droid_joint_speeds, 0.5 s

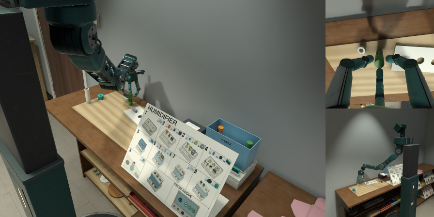R joints -33 39 56 14 -58 157, 548 333 88, 0 0 -100, -61 -79 0, 35, tips 0 -26 152, 22 13 153, -22 13 153. Torso joints 718. Base. Camera -241 -630 752, 64 56 -52, 68 -73 5

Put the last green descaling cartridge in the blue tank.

[0.00, 0.00, 0.00, 0.00, 0.00, 0.00, 0.95, 0.000, 0.018, 0.000, -0.018, -0.010, 0.000, 0.018, -0.010, 0.000, 0.000, 0.000, 0.000, 0.000]
